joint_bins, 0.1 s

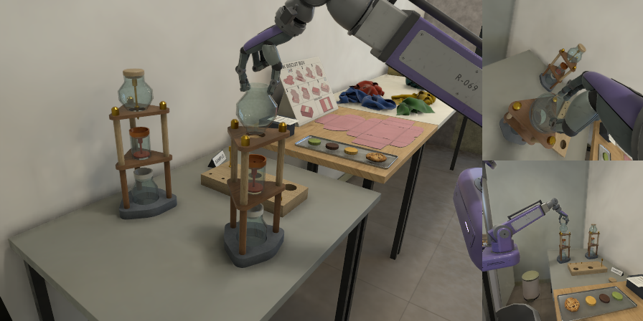R joints -12 120 43 -13 -85 20, 607 93 419, 0 0 -100, 98 -18 0, 47, tips 15 15 122, 24 76 123, 6 76 123, -8 29 64, -17 31 56. Torso joints 602. Base. Camera 355 849 587, 32 -86 -40, -93 -36 2

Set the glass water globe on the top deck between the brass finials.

128 127 127 128 129 128 88 128 128 128 128 128 128 128 128 128 128 128 128 128 128 128 128 128 128 128
